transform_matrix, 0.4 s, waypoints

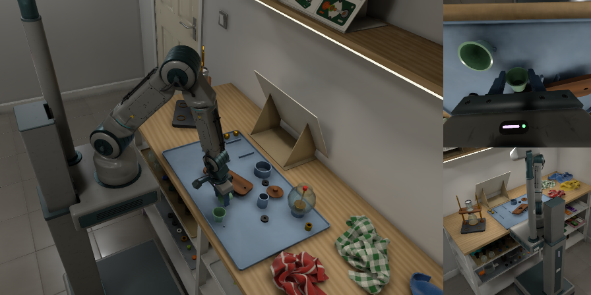R 384 -207 35, 20 2 -98, -6 100 1, 48. Base. Camera -140 -964 1024, 43 65 -63, 86 -51 7
matrix: -0.979 -0.058 0.195 0.384 -0.056 0.998 0.018 -0.207 -0.196 0.007 -0.981 0.035; gripper: 0.048
base: 0.000 0.000 0.000

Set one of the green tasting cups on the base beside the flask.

matrix: -0.978 -0.170 0.121 0.382 -0.168 0.985 0.027 -0.176 -0.124 0.006 -0.992 0.089; gripper: 0.042
